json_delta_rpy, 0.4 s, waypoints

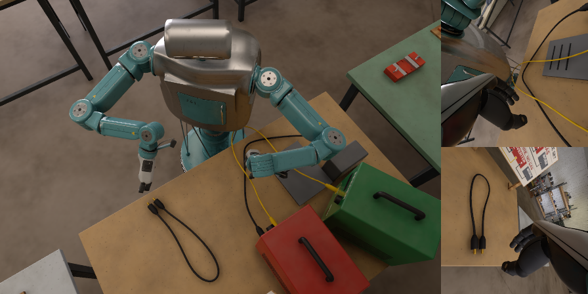R 493 -125 177, 11 -32 -94, 97 23 4, 34, tips 15 23 125, 21 71 125, 4 71 126. L 358 252 198, 24 -9 -97, 93 29 21, 34, tips 15 -22 125, 21 -71 125, 4 -72 125. Base. Camera 789 265 1334, -40 -12 -91, -26 97 -1

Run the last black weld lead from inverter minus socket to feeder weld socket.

{"right": {"position": {"x": 26.0, "y": 17.1, "z": -74.1}, "rotation": {"roll": -1.7, "pitch": -1.4, "yaw": -28.8}, "thumb": {"thumb_x": 0.2, "thumb_y": -0.1, "thumb_z": 0.0}, "index": {"index_x": 0.0, "index_y": 0.1, "index_z": 0.0}, "middle": {"middle_x": 0.0, "middle_y": 0.1, "middle_z": 0.0}}, "left": {"position": {"x": -21.7, "y": 28.1, "z": -61.7}, "rotation": {"roll": -7.0, "pitch": 7.0, "yaw": -26.5}, "thumb": {"thumb_x": 0.2, "thumb_y": 0.1, "thumb_z": 0.0}, "index": {"index_x": 0.0, "index_y": -0.1, "index_z": 0.0}, "middle": {"middle_x": 0.0, "middle_y": -0.1, "middle_z": 0.0}}, "base": {"forward": 0.0, "left": 0.1, "turn_left": 0.0}}
